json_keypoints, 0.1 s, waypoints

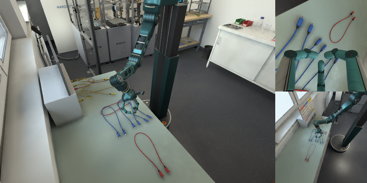R 452 422 68, 5 59 -81, 89 33 30, 20, tips 0 -18 137, 15 9 136, -16 9 137. Base. Camera 748 990 792, -38 -66 -64, -88 48 2
{"arm": {"points": [445.8, 351.3, 164.3, 433.8, 415.4, 61.6, 469.4, 428.7, 73.5], "thumb": [0.0, -18.1, 136.7], "index": [15.5, 8.9, 136.3], "middle": [-16.1, 9.3, 136.6]}, "base": [0.0, 0.0, 0.000]}

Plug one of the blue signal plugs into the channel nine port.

{"arm": {"points": [432.0, 374.7, 166.4, 412.1, 436.7, 63.7, 445.8, 454.4, 75.6], "thumb": [0.0, -18.9, 136.5], "index": [15.8, 8.8, 136.3], "middle": [-16.6, 9.8, 135.9]}, "base": [0.0, 0.0, -0.001]}
